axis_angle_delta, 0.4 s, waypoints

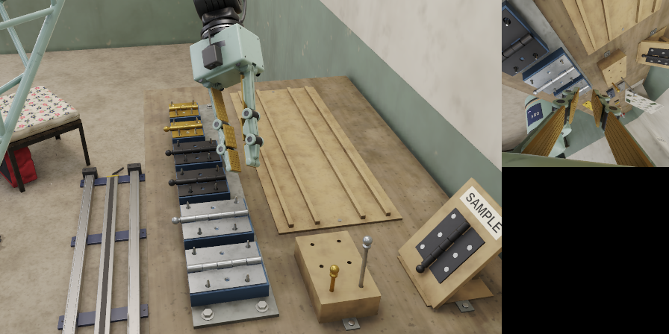R 476 -430 151, -75 -2 -66, -42 -76 49, 30. Base. Camera -305 -300 659, 82 -15 -56, -18 -98 1

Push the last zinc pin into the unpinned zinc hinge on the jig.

position: -9.4 -7.2 0.1; rotation: 0.59 0.73 0.34 31.3
base: 0.0 0.0 0.0
